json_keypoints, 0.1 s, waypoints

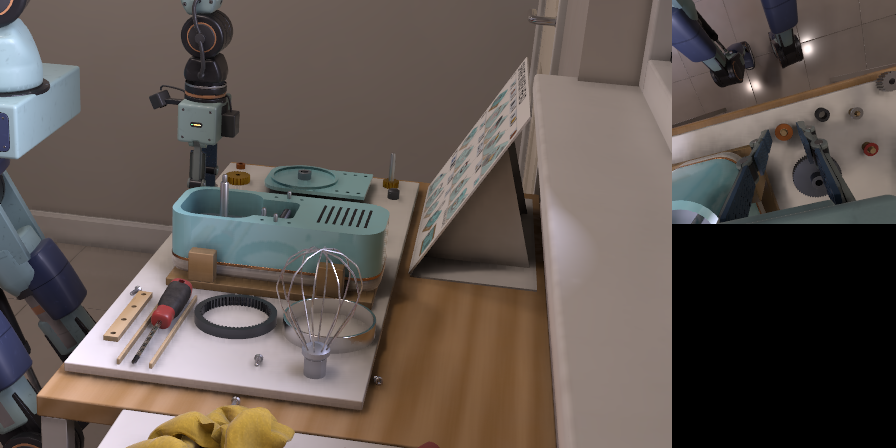R 331 56 768, -1 0 -100, 4 100 0, 46. Base. Camera 687 -1519 1366, -8 93 -35, 99 11 6
{"arm": {"points": [331.7, 56.7, 887.5, 329.2, 23.4, 767.7, 332.1, 88.8, 767.4]}, "base": [0.0, 0.0, 0.000]}

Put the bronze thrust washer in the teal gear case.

{"arm": {"points": [331.8, 56.5, 887.8, 329.9, 33.8, 767.9, 331.4, 78.2, 767.7]}, "base": [-0.2, 0.0, 0.000]}
